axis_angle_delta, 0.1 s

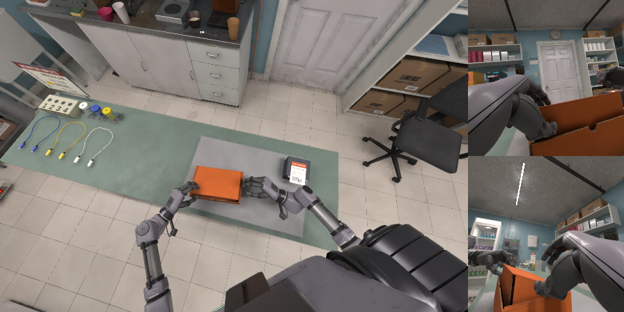R 294 -127 150, 44 80 -40, 65 2 76, 41, tips 15 18 124, 23 74 125, 5 75 125, -11 40 66, -27 37 59. L 382 93 124, 10 -80 -60, -66 40 -64, 36, tips 16 -23 124, 23 -71 125, 5 -77 126, -12 -41 60, -27 -39 54. Base. Camera 211 -23 869, 33 -15 -93, -41 -91 0

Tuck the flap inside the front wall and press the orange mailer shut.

right position: 0.0 0.0 0.0; gripper: 4.1; thumb: 0.0 0.0 0.0; index: 0.0 0.0 0.0; middle: 0.0 0.0 0.0; ring: 0.0 0.0 -0.1; little: 0.0 0.0 0.0
left position: 0.0 0.0 0.0; rotation: 0.94 0.35 0.00 0.7; gripper: 3.6; thumb: 0.0 0.0 -0.1; index: 0.0 0.0 0.0; middle: 0.0 -0.1 0.0; ring: 0.0 0.0 0.0; little: 0.0 0.0 0.0
base: 0.0 0.0 0.0
